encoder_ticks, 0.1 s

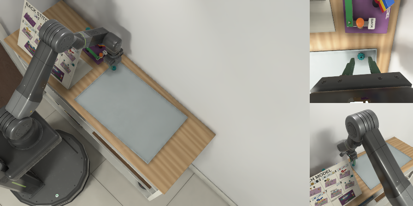R joints -6 58 70 0 52 -89, 655 -7 904, 0 0 -100, 100 8 0, 41. Torso joints 539. Base. Camera 96 -619 2376, 35 18 -92, 67 -73 11
1985,2707,2847,2049,2639,1035,41,539,0,0,2048

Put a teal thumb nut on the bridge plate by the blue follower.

1987,2713,2852,2048,2627,1008,41,539,0,0,2048
